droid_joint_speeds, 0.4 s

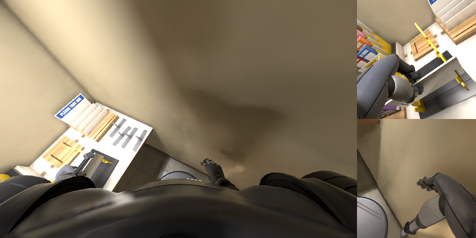R joints -57 12 -15 132 -12 -39 21, 174 -142 899, -6 11 -99, 100 8 -5, 96, tips 15 -12 123, 21 106 124, 4 106 125, -13 107 122, -28 104 102. L joints -52 5 28 139 -11 -69 61, 181 448 978, 3 7 -100, -38 -92 -7, 0, tips 15 -37 124, 23 -51 125, 6 -51 125, -10 -43 55, -22 -42 51. Torso joints 890. Base. Camera 116 -1 1585, 50 -1 -87, -2 -100 0

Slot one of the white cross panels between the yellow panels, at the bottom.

[0.00, 0.00, 0.00, -0.01, 0.00, 0.01, 0.00, 0.00, 0.000, 0.000, 0.000, 0.000, 0.000, 0.000, 0.000, 0.000, 0.000, 0.000, 0.000, 0.000, 0.000, 0.000, 0.000, -0.03, -0.04, -0.08, -0.04, -0.09, 0.08, 0.06, 1.00, 0.000, 0.000, 0.000, 0.000, 0.000, 0.000, 0.000, 0.000, 0.000, 0.000, 0.000, 0.000, 0.000, 0.000, 0.000, 0.003, 0.000, 0.000, 0.000]
